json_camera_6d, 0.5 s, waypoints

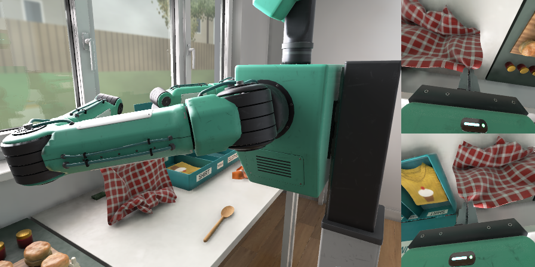R -196 50 1139, -20 91 37, -57 20 -80, 3. L -336 101 940, -20 90 38, -57 20 -79, 3. Base. Camera 543, 0 -97 -24
{"right": {"position": [-0.196, 0.050, 1.139], "rotation": [0.798, 0.368, -0.478, -0.570, 0.200, -0.797], "gripper": 0.003}, "left": {"position": [-0.336, 0.101, 0.940], "rotation": [0.794, 0.375, -0.479, -0.574, 0.204, -0.793], "gripper": 0.003}, "base": [0.000, 0.000, 0.000]}

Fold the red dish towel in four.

{"right": {"position": [-0.196, -0.037, 1.117], "rotation": [0.762, 0.492, -0.421, -0.569, 0.200, -0.797], "gripper": 0.005}, "left": {"position": [-0.336, 0.014, 0.919], "rotation": [0.762, 0.496, -0.417, -0.570, 0.205, -0.796], "gripper": 0.005}, "base": [0.000, 0.000, 0.000]}
